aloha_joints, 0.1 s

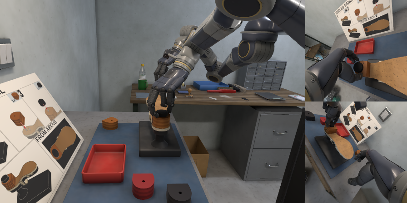R joints 80 66 -58 117 80 -91 -1, 406 -287 1079, 0 1 -100, 88 48 0, 69, tips 15 5 125, 24 89 125, 6 89 125, -10 40 67, -21 39 60. L joints -5 111 -110 89 82 -93 126, 460 -28 1037, 0 0 -100, -82 -57 0, 43, tips 14 -17 125, 24 -75 126, 6 -76 125, -10 -41 61, -22 -40 54. Torso joints 612. Base. Camera 538 547 1252, -8 -95 -31, -100 7 4
[-0.090, 1.943, -1.927, 1.555, 1.427, -1.616, 2.202, 0.45, 0.014, -0.017, 0.125, 0.024, -0.075, 0.126, 0.006, -0.076, 0.125, -0.010, -0.041, 0.061, -0.022, -0.040, 0.054, 1.389, 1.144, -1.012, 2.049, 1.401, -1.587, -0.020, 0.72, 0.015, 0.005, 0.125, 0.024, 0.089, 0.125, 0.006, 0.089, 0.125, -0.010, 0.040, 0.067, -0.021, 0.039, 0.060, 0.612, 0.000, 0.000, 0.000]

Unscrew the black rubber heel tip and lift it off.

[0.102, 1.915, -1.826, 1.748, 1.224, -1.408, 1.850, 0.45, 0.014, -0.017, 0.125, 0.024, -0.075, 0.125, 0.006, -0.076, 0.125, -0.010, -0.039, 0.064, -0.021, -0.039, 0.058, 1.389, 1.145, -1.012, 2.048, 1.402, -1.587, -0.021, 0.72, 0.015, 0.004, 0.125, 0.024, 0.089, 0.125, 0.006, 0.088, 0.125, -0.010, 0.040, 0.067, -0.021, 0.039, 0.060, 0.612, 0.000, 0.000, 0.000]
